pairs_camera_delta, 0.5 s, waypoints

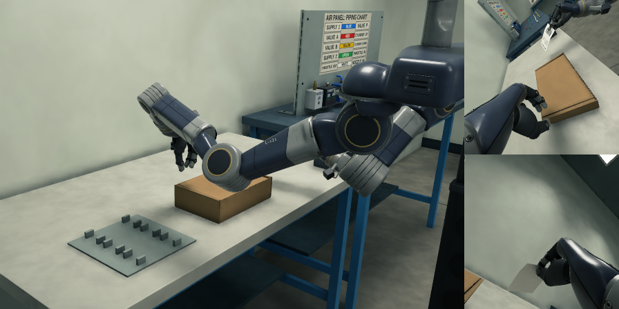R 189 -37 1563, -76 5 65, -18 -97 -13, 0, tips 14 43 123, 17 51 125, 6 45 63, -10 43 56, -22 42 50. L -132 29 1376, -3 95 31, -47 27 -84, 21, tips 15 -29 124, 24 -65 125, 6 -65 125, -10 -40 66, -21 -39 59. Base. Camera 610, 4 -95 -31

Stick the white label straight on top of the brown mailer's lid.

R: position x=-102 y=+18 z=-66 rotation rx=-0.5 ry=-0.1 rz=-0.9 grip=+1 thumb thumb_x=+7 thumb_y=+30 thumb_z=-16 index index_x=+7 index_y=-33 index_z=-19 middle middle_x=+0 middle_y=+0 middle_z=+0 ring ring_x=+0 ring_y=-1 ring_z=+0 little little_x=+0 little_y=+0 little_z=+0 | L: position x=+0 y=+0 z=+0 grip=+1 thumb thumb_x=+0 thumb_y=+0 thumb_z=+0 index index_x=+0 index_y=+0 index_z=+0 middle middle_x=+0 middle_y=+0 middle_z=+0 ring ring_x=+0 ring_y=+0 ring_z=+0 little little_x=+1 little_y=+0 little_z=+0 | base forward=+0 left=+0 turn_left=+0.0
